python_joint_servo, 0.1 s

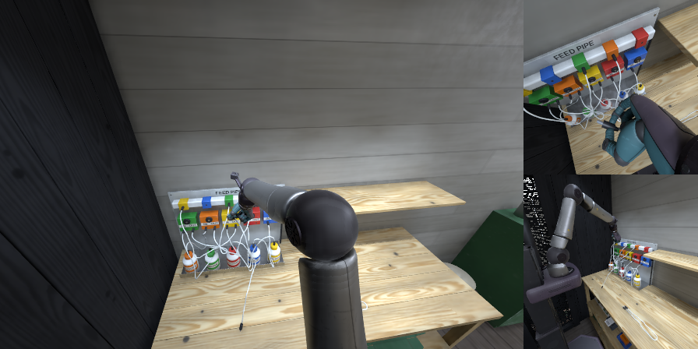R joints -12 26 2 86 9 42 66, 613 198 490, 0 69 -72, 65 -55 -52, 1, tips 18 35 106, 18 57 108, 7 46 62, -10 44 55, -22 42 50. Torso joints 917. Base. Camera 33 143 1011, 87 -11 -47, -13 -99 0
arm.servo_j([-0.201, 0.455, 0.041, 1.508, 0.161, 0.729, 1.155])
arm.gripper.move(0.001)
arm.move_thumb(0.018, 0.035, 0.106)
arm.move_index(0.018, 0.057, 0.108)
arm.move_middle(0.007, 0.046, 0.062)
arm.move_ring(-0.010, 0.044, 0.055)
arm.move_little(-0.022, 0.042, 0.050)
torso.move(0.917)
base.move(0.000, 0.000, 0.000)

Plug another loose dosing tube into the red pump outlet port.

arm.servo_j([-0.188, 0.496, -0.012, 1.487, 0.166, 0.715, 1.245])
arm.gripper.move(0.000)
arm.move_thumb(0.020, 0.050, 0.097)
arm.move_index(0.023, 0.040, 0.097)
arm.move_middle(0.007, 0.045, 0.062)
arm.move_ring(-0.011, 0.044, 0.055)
arm.move_little(-0.022, 0.042, 0.051)
